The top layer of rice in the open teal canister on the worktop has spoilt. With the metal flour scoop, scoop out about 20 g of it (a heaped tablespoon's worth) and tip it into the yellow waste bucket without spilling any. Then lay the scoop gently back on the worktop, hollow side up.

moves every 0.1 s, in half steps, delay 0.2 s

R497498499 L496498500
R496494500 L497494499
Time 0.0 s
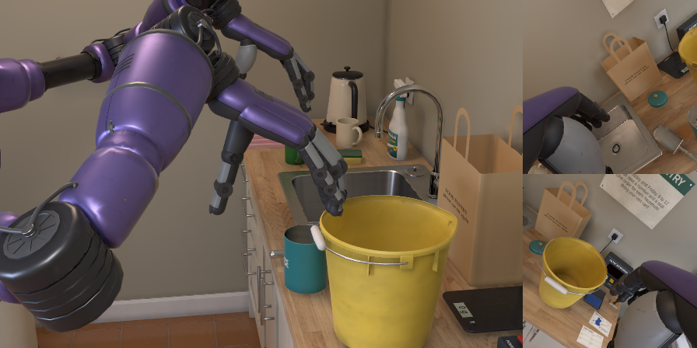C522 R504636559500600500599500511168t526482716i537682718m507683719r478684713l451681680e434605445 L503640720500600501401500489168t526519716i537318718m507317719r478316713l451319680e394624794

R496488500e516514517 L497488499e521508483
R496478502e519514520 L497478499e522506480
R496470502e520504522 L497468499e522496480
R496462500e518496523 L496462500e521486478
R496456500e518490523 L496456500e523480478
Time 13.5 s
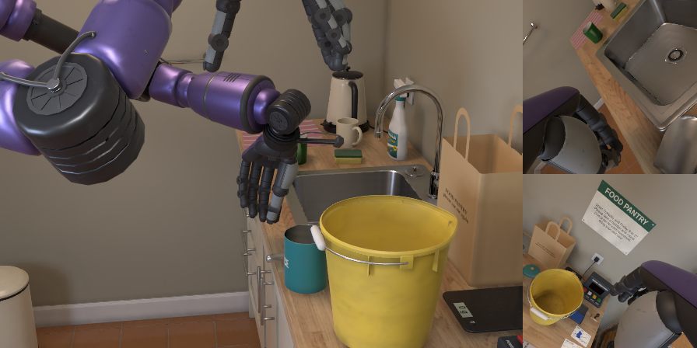C522 R504572558500600500599500511168t526482716i537682718m507683719r478684713l451681680e442564456 L505712705483597484511486402000t526424715i539409719m507411718r478408713l452404691e412623739

L501504465498478494500i501484502m500481502r500484500l500489500
L502506462497478493500i499488499m500489499l500488500
L504506462497480493500t501505501l500492500
L505506464497480493500t501500501i499496499e527484454
L506506463495480493500e531472464
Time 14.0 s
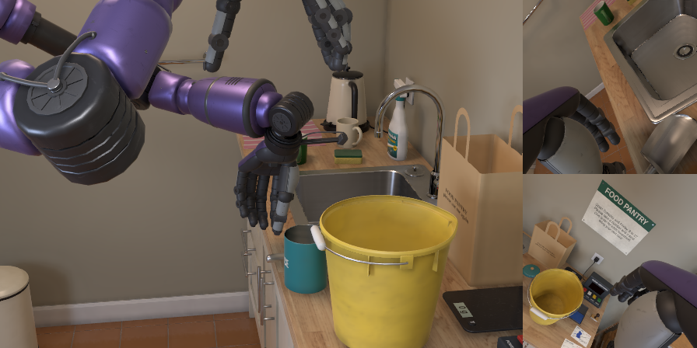C522 R504572558500600500599500511168t526482716i537682718m507683719r478684713l451681680e442564456 L507713695493597478529481406037t525451716i538388720m507388719r478387713l452385691e412626732

L508506471497482493500i500501500e531470466
L506504478496486495500e529472466
L502500488497492499500t500499500e524476469
hold
L496496502t501499500i499501499
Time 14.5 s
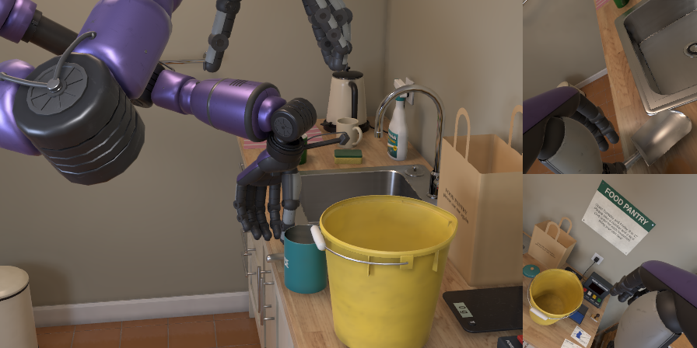C522 R504572558500600500599500511168t526482716i537682718m507683719r478684713l451681680e442564456 L510716686503597476543477413038t526451717i537386720m507387719r478386713l452383691e415624729

hold
Li500501500
Lt500499500
L498508496
L501524491497500499500
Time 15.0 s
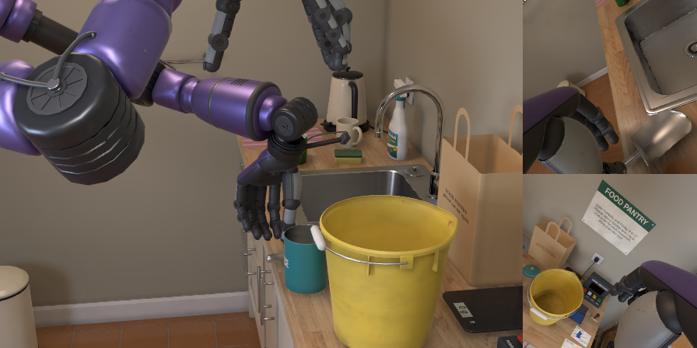C522 R504572558500600500599500511168t526482716i537682718m507683719r478684713l451681680e442564456 L510716687502597475543477413037t526450717i537387719m507387719r478386713l452383691e416623729

L500536489
L502538488
L501532491
L500524494
L498514494
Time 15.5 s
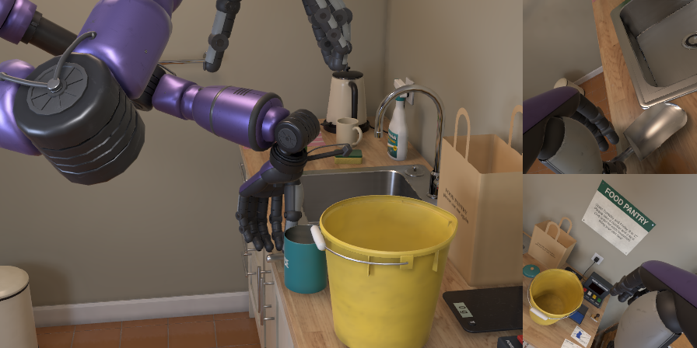C522 R505572558500600500599500511168t526482716i537682718m507683719r478684713l451681680e442564456 L511725684502597474543476413036t526449717i537387719m507387719r478386713l452383691e416625724

hold
hold
Li500501500r500502500l500501500
Lt500496500i500505500m500504500r500506500l500505500
hold
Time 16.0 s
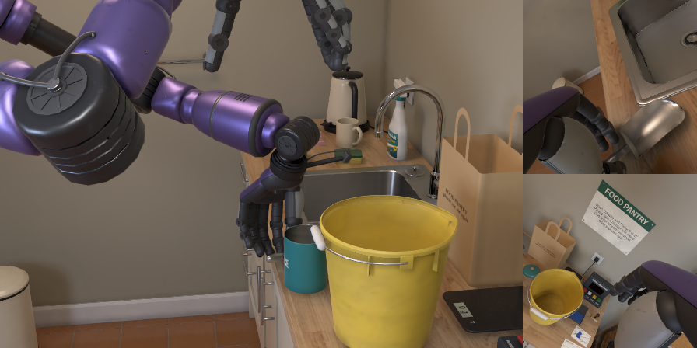C522 R504572558500600500599500511168t526482716i537682718m507683719r478684713l451681680e442564456 L512727684502597474543476413036t526449717i537387719m507387719r478386713l452383691e416626723

Lt500496500i500505500r500506500l500505500
Lt500496500i500505500m500504500r500506500l500505500
Li500505500m500504501r500506500l500505500
Lt500497501i500506500r500506500l500505500
Lt500496500i500506500m500505500r500506500l500505500
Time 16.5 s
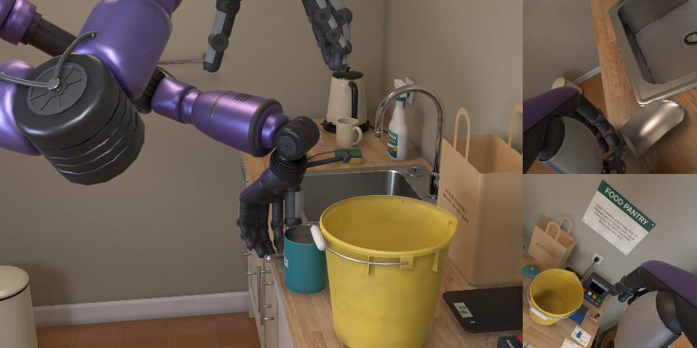C522 R504572558500600500599500511168t526482716i537682718m507683719r478684713l451681680e442564456 L512727684503597474543476413024t527444717i537394720m507392719r478395713l452390691e416626723

Lt500496500i500506500m500506500r500506500l500505500
Lt500494500i500506500m500506500r500506500l500506500
Lt500499500i500501500m500505500r500506500l500506500
Lt500497499i499503499m500501499r500502500l500505500
Lt501483495i499509497m500504498
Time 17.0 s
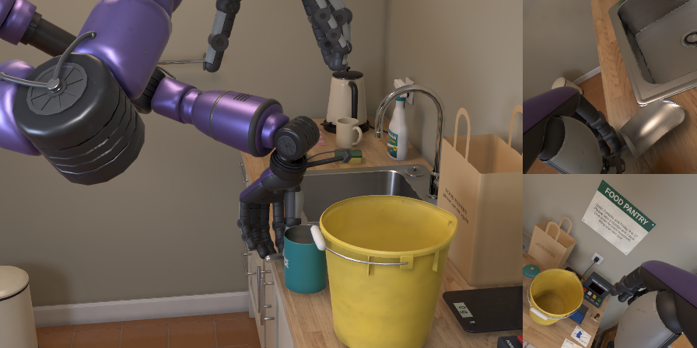C522 R504572558500600500599500511168t526482716i537682718m507683719r478684713l451681680e442564456 L512727684503597474543476413015t526441719i537401720m507399720r478405713l452398691e416626723

Lt503470490i499516494m500506497
Lt504462486i499520492m501509496r500500499
Lt504464487r501504498
Lt503464487i498522492m501511496r501507497l500502500
Lm500511495r501505498
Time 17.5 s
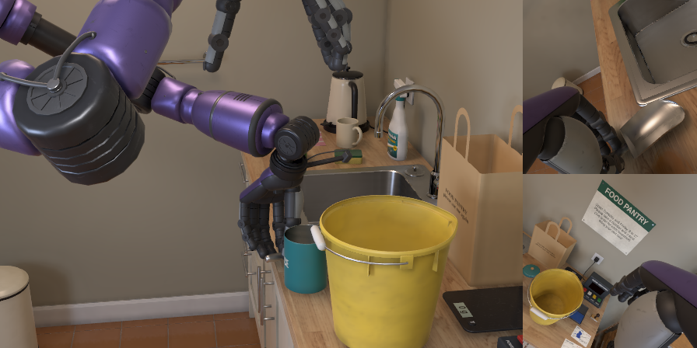C522 R504572558500600500599500511168t526482716i537682718m507683719r478684713l451681680e442564456 L512727684503597474543476413012t527438718i537402720m507399719r478405713l452402691e416626723

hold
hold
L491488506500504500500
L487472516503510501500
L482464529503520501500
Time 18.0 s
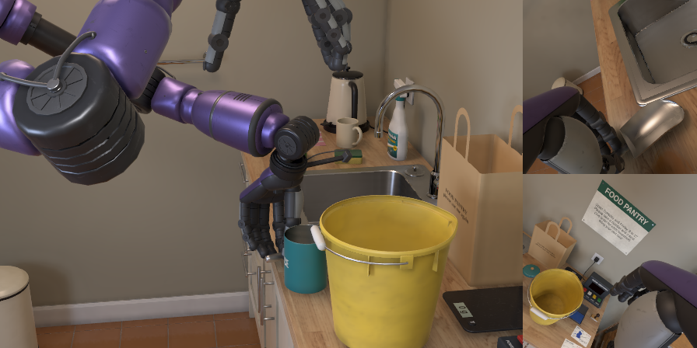C522 R504572558500600500599500511168t526481716i537682718m507683719r478684713l451681680e442564456 L511727684502597474543476413011t527438718i537402720m507400719r479408712l452404691e416626723

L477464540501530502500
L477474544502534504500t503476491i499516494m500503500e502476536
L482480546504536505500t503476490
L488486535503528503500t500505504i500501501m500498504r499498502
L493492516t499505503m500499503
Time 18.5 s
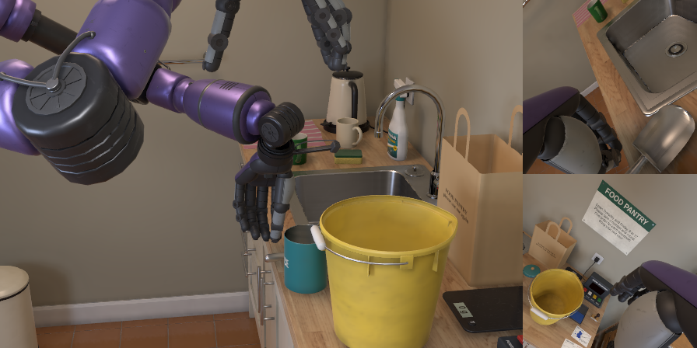C522 R504571559500600500599500511168t526481716i537682718m507683719r478684713l451681680e442564456 L506719693496597478520479404000t527424714i537407719m507410716r479410711l452404691e412624737

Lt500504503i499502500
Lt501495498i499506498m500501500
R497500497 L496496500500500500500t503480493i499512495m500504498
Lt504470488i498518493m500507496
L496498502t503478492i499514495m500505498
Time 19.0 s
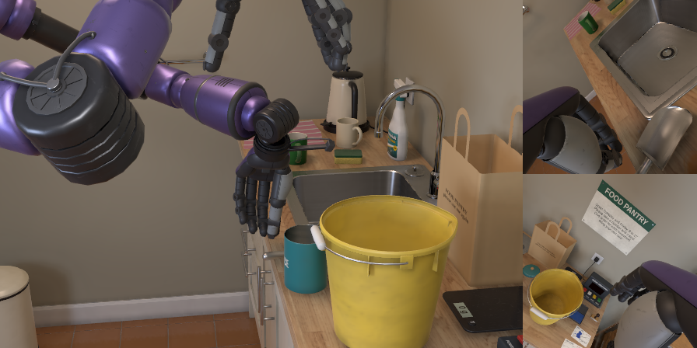C522 R504572558500600500599500511168t526481716i537682718m507683719r478684713l451681680e442564456 L505718697493598479511480403000t526428717i537408720m507409719r478408713l452404691e410623743

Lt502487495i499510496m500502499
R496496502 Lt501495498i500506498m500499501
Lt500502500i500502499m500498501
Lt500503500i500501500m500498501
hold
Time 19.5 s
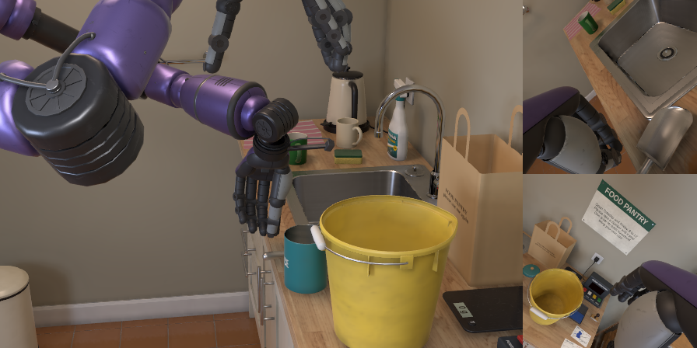C522 R505572558500600500599500511168t526482716i537682718m507683719r478684713l451681680e442564456 L505718697493598479511480403000t526426716i537408720m507410718r478408713l452404691e410623743

hold
L500498489502494499500m500499500r500499500
L502498480506486498500t501505501i500494501m500493501r500494500l499494500
L504498472507482497500t501515501i501482502m500484501r500488500l500490500
L506498472508480499500t501520501i500486499m500480500r500480500l500483500
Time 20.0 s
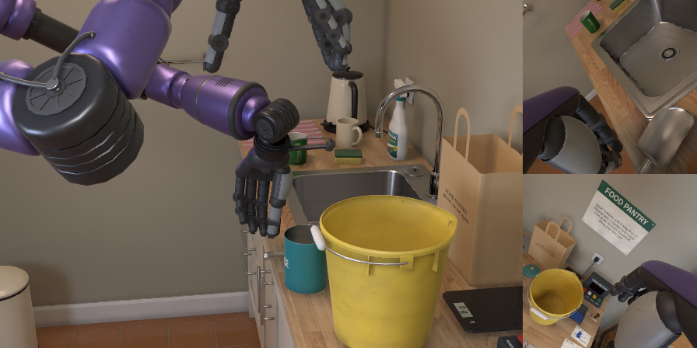C522 R504572558500600500599500511168t526482716i537682718m507683719r478684713l451681680e442564456 L506718695495598480516481403000t525430716i537407720m507407719r478407713l452403691e411623740

L508498473508480499500i500485499m500485500r500483500l500485500
L509498475508482499500i499492499l500488500
L508500477507484497500
L507500480506486498500
L502500488
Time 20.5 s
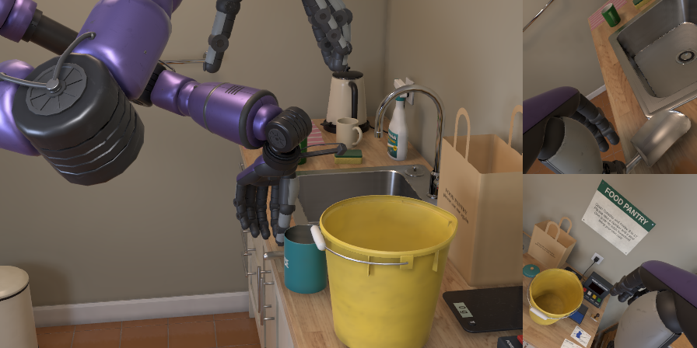C522 R505572558500600500599500511168t526482716i537682718m507683719r478684713l451681680e442564456 L509718689499599487533488406036t526449717i537387720m507387719r478386713l452383691e417623726

hold
L496498500499500498500
hold
L496500500
L497512497499500498500
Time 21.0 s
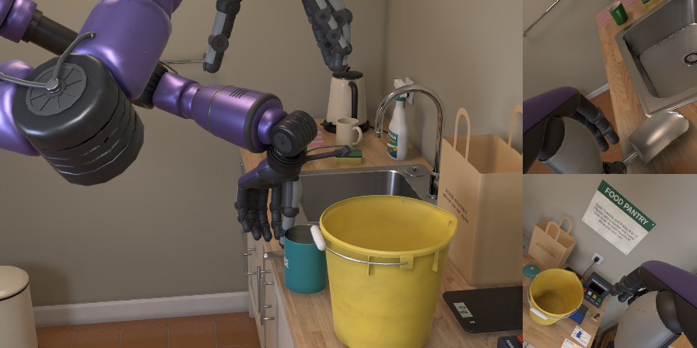C522 R504572558500600500599500511168t526482716i537682718m507683719r478684713l451681680e442564456 L510718688500599488537489408037t526450717i537387720m507387719r478386713l452382691e418623722

L498526496
L498534496
L498532496
L498526494
L498518494
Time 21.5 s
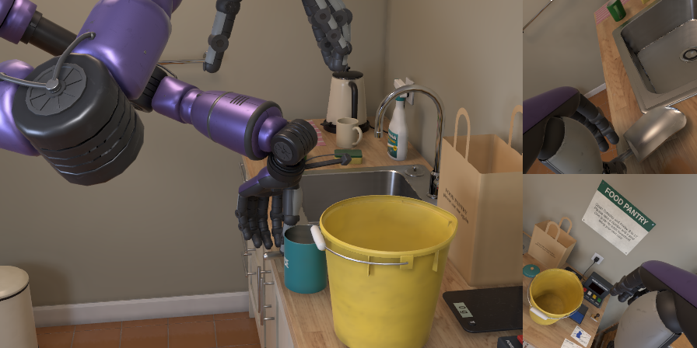C522 R505572558500600500599500511168t526482716i537682718m507683719r478684713l451681680e442564456 L510724687500599488537489408037t526450717i537387720m507387719r478386713l452382691e417624720

L497508499
hold
hold
hold
Lt500495500i500506499m500504500r500504500l500505500
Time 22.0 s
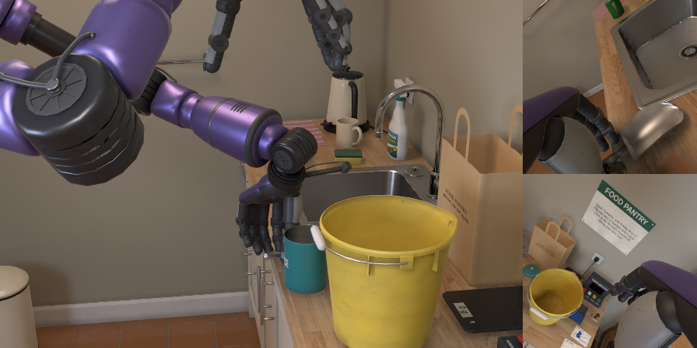C522 R504572558500600500599500511168t526482716i537682718m507683719r478684713l451681680e442564456 L511728687500599488537489408037t526450717i537387720m507387719r478386713l452382691e417626718

Lm500505500r500505500
Lt500495500i500506500m500505500r500505500l500506500
Lt500496500i500504500m500505500r500505500l500506500
Lt500496500i500504500m500505500r500505500l500506500
Lt500496500i500505500m500505500r500505500l500506500
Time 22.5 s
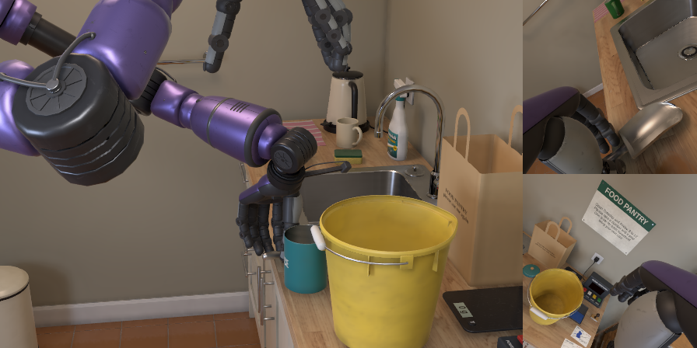C522 R504572558500600500599500511168t526482716i537682718m507683719r478684713l451681680e442564456 L511728687501599488537488408026t526445717i537393719m507392719r478391713l452388691e417626718

Lt500496500i500504500m500505500r500505500l500506500
Lt500496500i500505500m500505500r500505500l500506500
Lt500501500i500505500m500501500r500505500l500506500
Li500505500r500505500l500506500
Lt501487496i499505498m500504498r500505500l500502500
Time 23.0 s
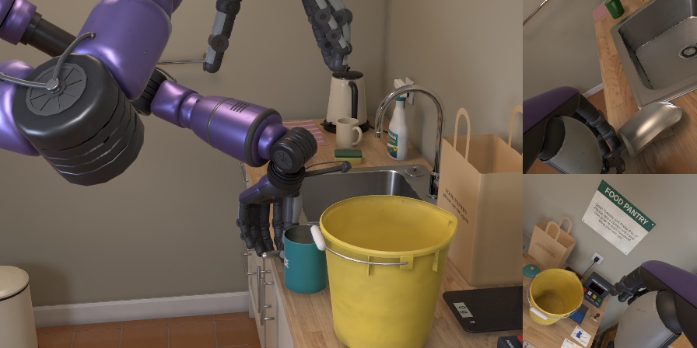C522 R504572558500600500599500511168t526482716i537682718m507683719r478684713l451681680e442564456 L511728687501599488537488408015t527441718i537400720m507399720r478399713l451399691e417626718

Lt502472491i499510495m501508497
Lt504462486i499515493m501510495r501505498
Lt503465487i499517493m501509496r501505498
Lt502467488m500510496r501506498
Lr500505498
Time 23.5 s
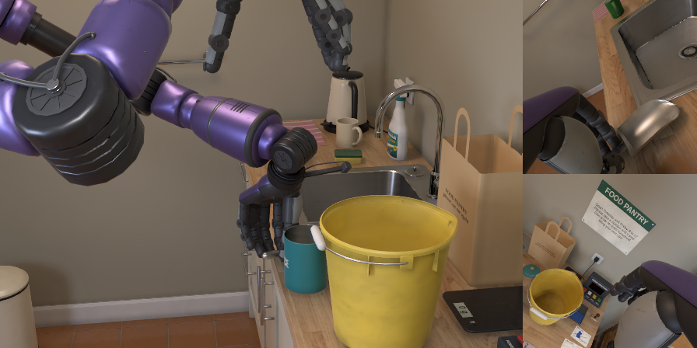C522 R505572558500600500599500511168t526482716i537682718m507683719r478684713l451681680e442564456 L511728687500599488537488408011t528438717i537400719m507400719r478403713l452401691e417626718

L496498500
hold
hold
L496494500
L497488499e518480469
L497482499e521478472
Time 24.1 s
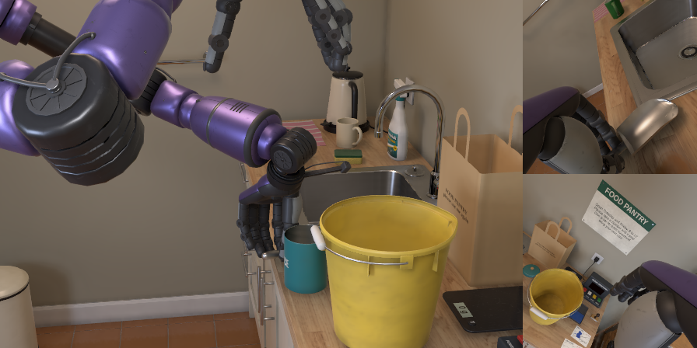C522 R505572558500600500599500511168t526482716i537682718m507683719r478684713l451681680e442564456 L510728687501599488536488408011t527438717i536400719m507401719r478404713l452401691e417626718

L497478499e518480471
L497476497e518480471
L497474499e518480471
L497476499
L496480500
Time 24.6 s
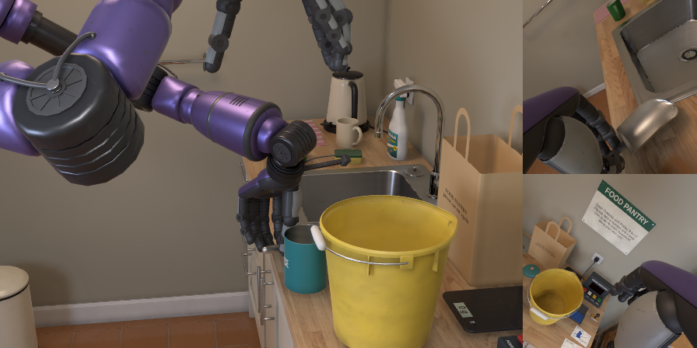C522 R505572558500600500599500511168t526482716i537682718m507683719r478684713l451681680e442564456 L511723686501599488537488408011t528438717i536400719m506401719r478405712l452401691e417624720

hold
hold
L497498499
Lt500467488i499518493
L496494502
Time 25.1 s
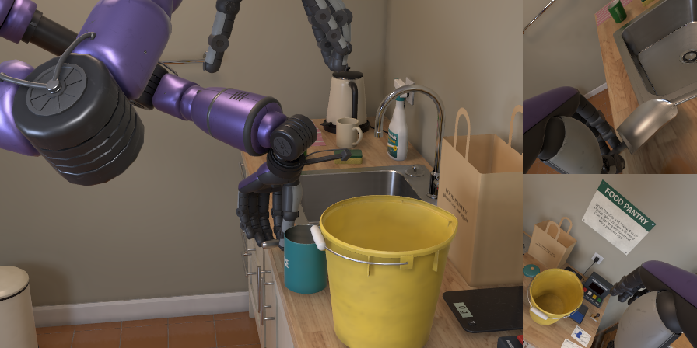C522 R504572558500600500599500511168t526482716i537682718m507683719r478684713l451681680e442564456 L510720687500599488537488408011t528438717i536400719m506401719r478405712l452401691e418623721

L496482510501508497500
L498466520503516497500
L500458532503524497500
L502460542504530498500
L501460545503534501500
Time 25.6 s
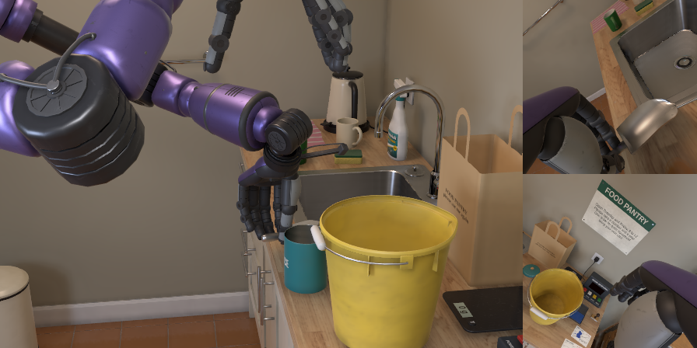C522 R505572558500600500599500511168t526482716i537682718m507683719r478684713l451681680e442564456 L511716690501599489528489405011t528438717i536400719m506401719r478405712l452401691e417623726

L500456541502534504500e508464536
L497454534501534508500
L494454526503534512500
L496454521502532516500
L497456519502530516500
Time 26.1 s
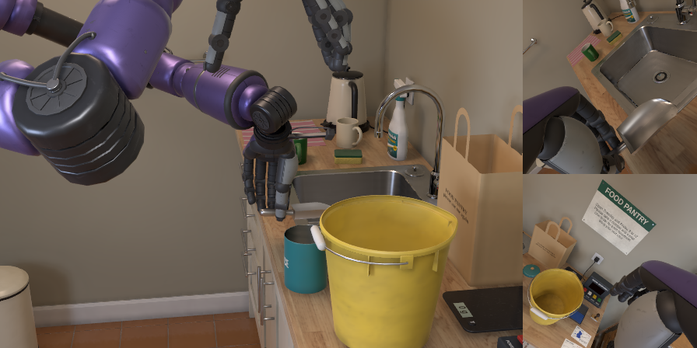C522 R504572558500600500599500511168t526482716i537682718m507683719r478684713l451681680e442564456 L510703702493600493492493401011t528438717i536400719m506401719r478405712l452401691e414614745

L500456515504530516500t499468488
L502456514506532515500
L504454509506530515500e528456484
L505456507506530515500
L508456503508530514500
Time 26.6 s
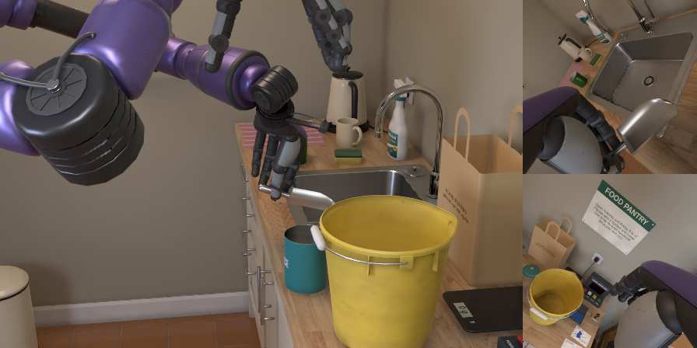C522 R504572558500600500599500511168t526482716i537682718m507683719r478684713l451681680e442564456 L510692707476597502463493407011t527438717i536400719m506401719r478405712l451401691e418603750

L508458499508530514500
L509460496510530513500
L510460494512530513500
L513460490511530511500
L514460486511530511500
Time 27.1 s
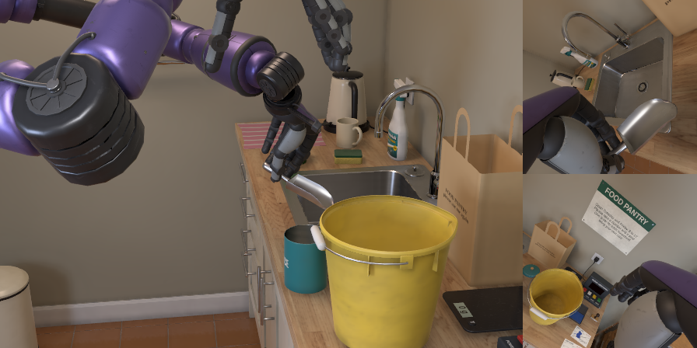C522 R505572558500600500599500511168t526482716i537682718m507683719r478684713l451681680e442564456 L512681708465592518440493420011t527438717i536400719m506401719r478405712l451401691e422596748

L513462484513530510500
L514462481513530510500
L514464475513532510500t498468488e528470452
L514464471515532509500
L512466467516530507500
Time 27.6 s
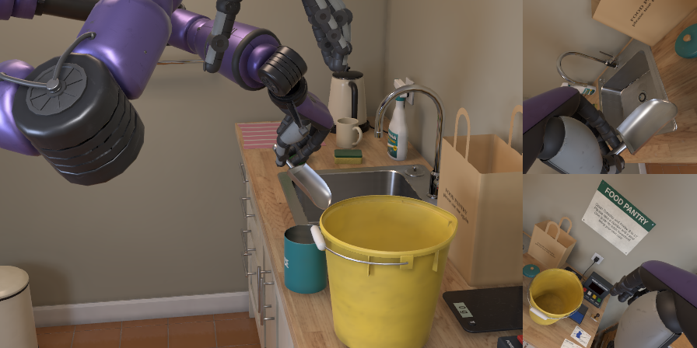C522 R505572558500600500599500511168t526482716i537682718m507683719r478684713l451681680e442564456 L517670705463582543418493443011t527438717i536400719m506401719r478405712l451401691e428585740

L512468465516530507500
L512470465516530507500
L510472461516530507500
L509474458515530505500
L507474454517530504500e515486453
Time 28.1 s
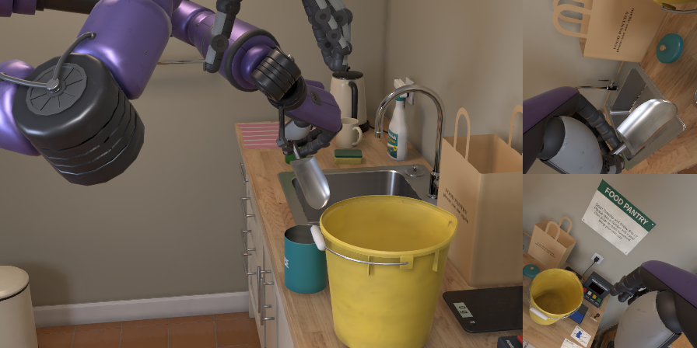C522 R505572558500600500599500511168t526482716i537682718m507683719r478684713l451681680e442564456 L522661697473570566405493468011t527438717i536400719m506401719r478405712l451401691e433578731

L504476453519530503500e516484450
L501480450519530503500e513486453
L499484449517530504500
L497486445518530501500t497468488
L495490446520528501500
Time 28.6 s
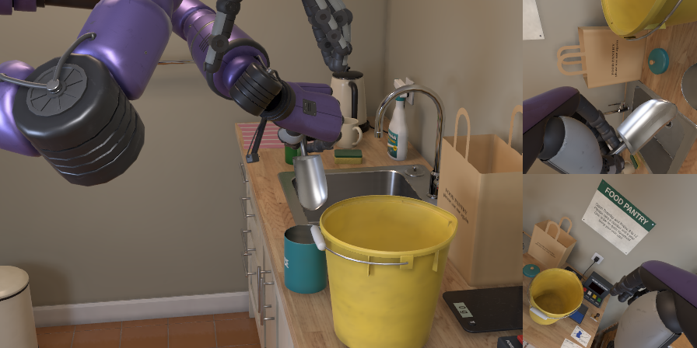C522 R505572558500600500599500511168t526482716i537682718m507683719r478684713l451681680e442564456 L526655685493555583400493497011t527438717i536400719m506401719r478405712l451401691e436572722

L492496443520526501500
L489506442522526502500
L488516444522524500500e506514446
L489526457517514500500e503522445
L492528471513506499500e501528445
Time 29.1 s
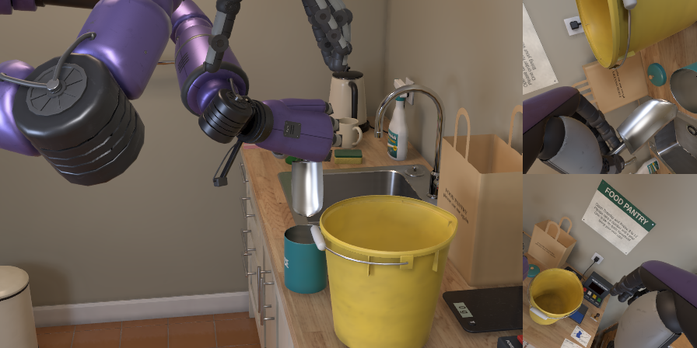C522 R504572558500600500599500511168t526482716i537682718m507683719r478684713l451681680e442564456 L526654671514537592402491519011t527438717i536400719m506401719r478404712l451401691e438571714

L495520487506502500500e499528466
hold
hold
hold
hold
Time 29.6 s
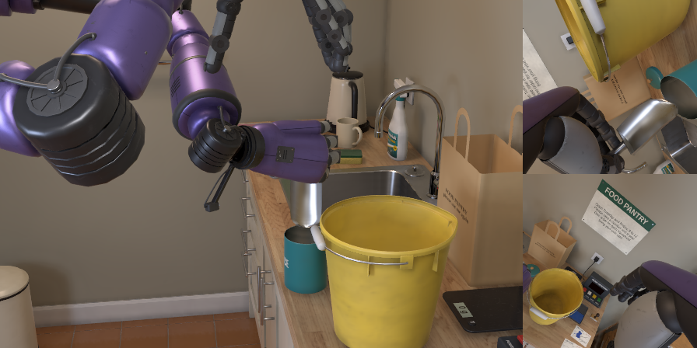C522 R505572558500600500599500511168t526482716i537682718m507683719r478684713l451681680e442564456 L525658666519528594403490523011t527438717i536400719m506401719r478404712l452401691e438574705

L497498497499500503500t496469488m501510495
L498510496501504502500
L498532496501508502500
L497556497501514502500
L498570496502518499500e494542491
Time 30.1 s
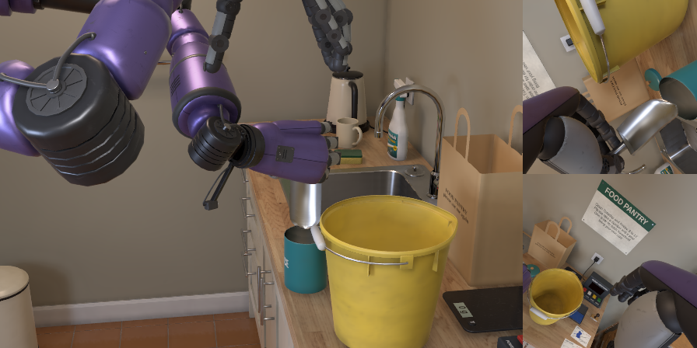C522 R505572558500600500599500511168t526482716i537682718m507683719r478684713l451681680e442564456 L526660666520529593404489525011t527438717i536400719m507401719r478404712l451401691e438574705

L500576496502518499500
L500572494500518500500
L496568495498514501500e484566509
L495558498498510501500e482568509
L496546502494508502500
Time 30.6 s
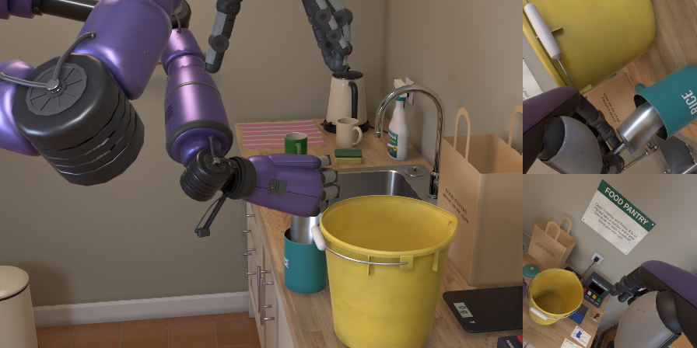C522 R505572558500600500599500511168t526482716i537682718m507683719r478684713l451681680e442564456 L527679664533527590408488537011t527438717i536400719m507401719r478404712l452401691e436583706

L499530503492504501500
L497518503486502503500
L495512504483502505500
L498506505483502505500
L498504505483500507500
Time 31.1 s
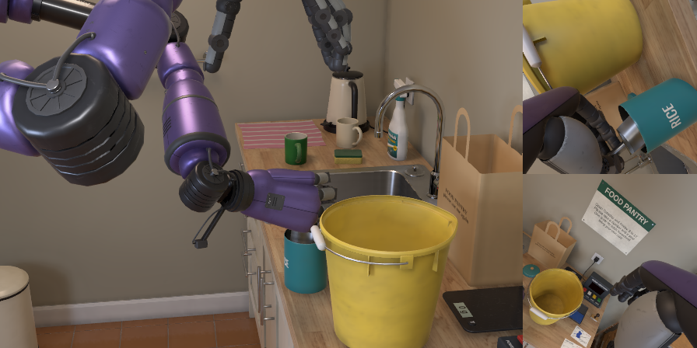C522 R505572558500600500599500511168t526482716i537682718m507683719r478684713l451681680e442564456 L528689665536534587410488541011t526438717i536400719m507401719r478404713l452401691e434592710

L499504503483500505500
L498502501483500505500
L497500503484498504500
L499492507486498503500
L501486513486500503500
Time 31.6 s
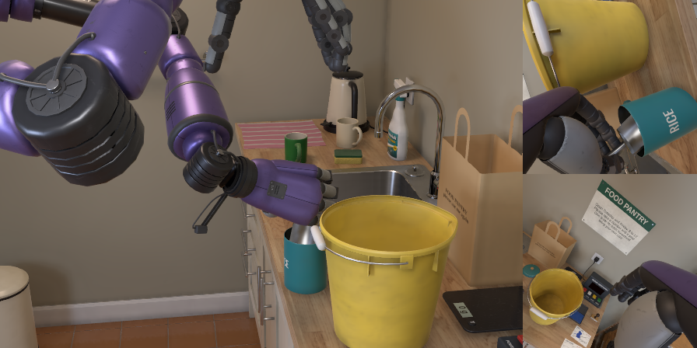C522 R505572558500600500599500511168t526482716i537682718m507683719r478684713l451681680e442564456 L528691665534549580411490544011t526438717i536400719m507401718r478404712l452401691e432591721

L504480516486500503500e496486528
L505480522483498505500
L507478527477498507500
L507480534471498509500
L510482539467498509500
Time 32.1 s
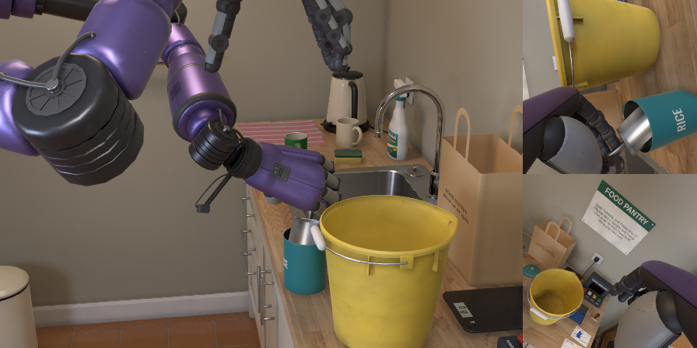C522 R505572558500600500599500511168t526482716i537682718m507683719r478684713l451681680e442564456 L529688669530564571411493545011t527438717i536400719m507401718r478404712l452401691e430586735

L510486541465498510500
L508488542465498510500e471492566
L508492540464498508500
L510494539464496508500
L508498540463496509500
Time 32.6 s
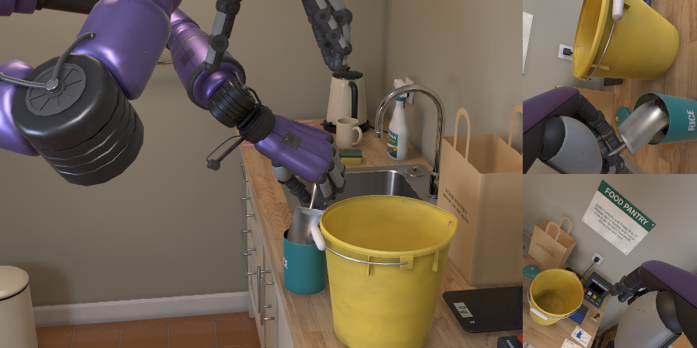C522 R504572558500600500599500511168t526482716i537682718m507683719r478684713l451681680e442564456 L531687677522583551411496545011t526438717i536400719m507401718r478404712l452401691e423582753

L507500538463498509500
L508502540464498508500
L508502540464496506500e475510530
L509500544464496506500
L509500544465498505500
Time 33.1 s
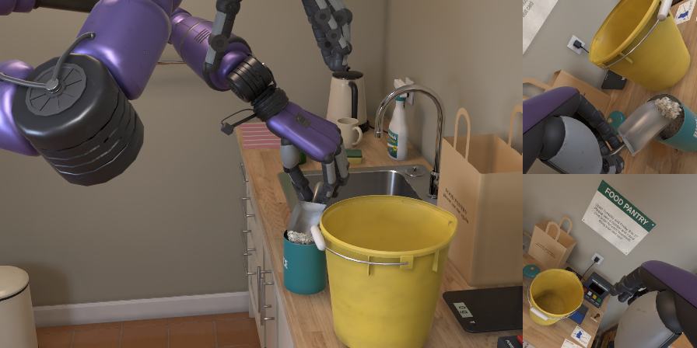C522 R504572558500600500599500511168t526482716i537682718m507683719r478684713l451681680e442564456 L533689685512597521410501544011t526438717i536400719m507401718r478404712l452401691e412583770

L508498540470498506500
L506498530477496503500t496469489m501509496r501505498
L503496518487496501500
L499498507496498500500
L497496499499498498500
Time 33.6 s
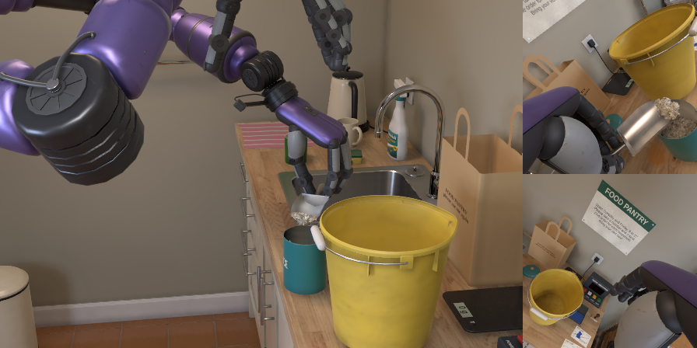C522 R505572558500600500599500511168t526482716i537682718m507683719r478684713l451681680e442564456 L535690693504600493409507542011t526438717i536400719m507401718r478404712l451401691e403583780

hold
hold
hold
hold
hold
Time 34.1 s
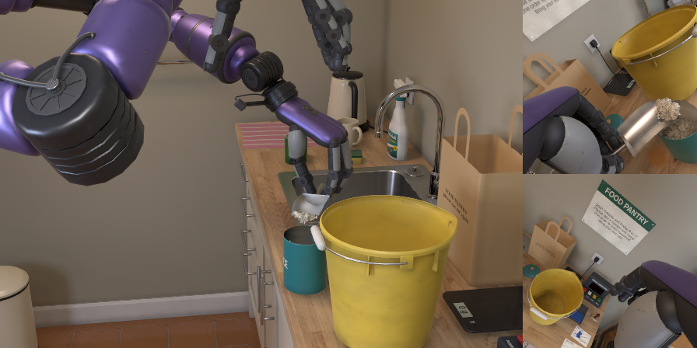C522 R504572558500600500599500511168t526482716i537682718m507683719r478684713l451681680e442564456 L536690693505600493409508541011t526438717i536400719m507401718r478404712l452401691e403584781

L493498499
hold
hold
hold
L496496500
